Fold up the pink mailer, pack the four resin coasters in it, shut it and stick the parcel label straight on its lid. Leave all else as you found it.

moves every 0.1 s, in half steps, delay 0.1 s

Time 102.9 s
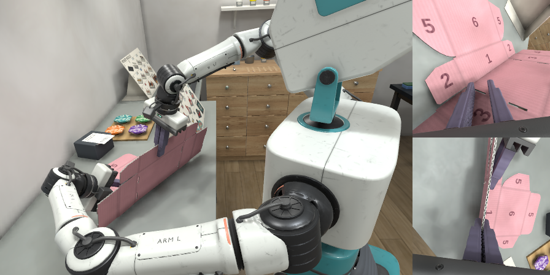C529 R457613436473595518422467554003e543532450 L432642425542564564553425540026e453596324

L445472434513510504500
R506500495 L449474438514510506513
R533500477497500495500 L468476458518512509500
R564502457494500492500e528474497 L487482482519516511526
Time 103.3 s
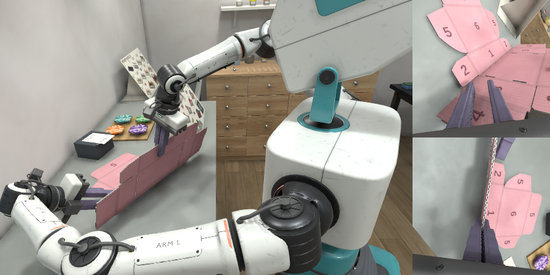C529 R458613435473595519422467554003e543531450 L420636410545559567559424528026e453595323

R580512449493500490500e531472496 L496486493521516512500
R580524449493498490500e524480499 L500486496521514512525
R572540453492498488500e515490504 L499492494521512512500
R568552457492498488500 L500496496521514512514
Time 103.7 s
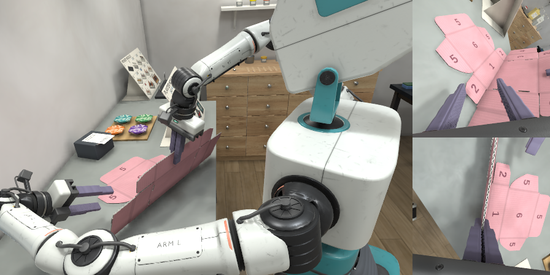C529 R473615425478596515420474554003e550526450 L419632407548552571567426509066e453595324

R561566465492498488500 L503502496521514512500
R555576472491498487500 L504506498522512513516
R545584478490498485500 L504512500523512515500
R533586486491498487500 L507518501523512515516
